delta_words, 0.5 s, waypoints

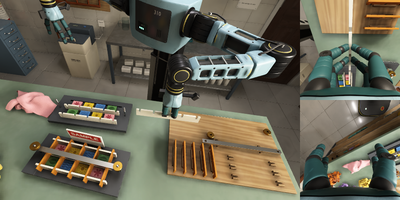R -420 404 758, 0 100 0, 80 0 -60, 112, tips 19 -66 131, 19 66 131, -19 66 131, -19 -66 131. L 112 502 378, 1 100 0, -12 0 -99, 0, tips 19 8 130, 19 -8 130, -19 -8 131, -19 8 131. Base. Camera 1500, 6 75 66, 100 -7 0

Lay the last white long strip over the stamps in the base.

R right 0 tipaway 0t500500500i500500500m500500500r500500500 L left 217 down 6 away 83 tipaway 1 ccw 1 tipleft 1 open 1t500482490i500527482m500530480r500470480 B500500500
